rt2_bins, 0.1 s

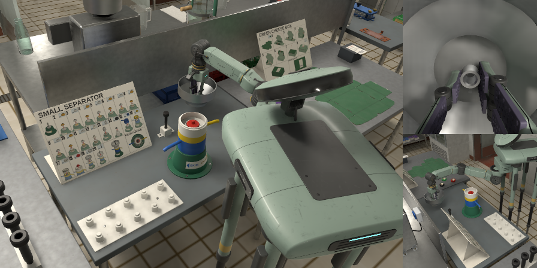R 847 68 128, 1 0 -100, 79 62 1, 24. Base. Camera -557 498 1130, 72 -24 -65, -26 -96 8

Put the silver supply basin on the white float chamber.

0 116 131 141 128 128 128 225 128 128 128
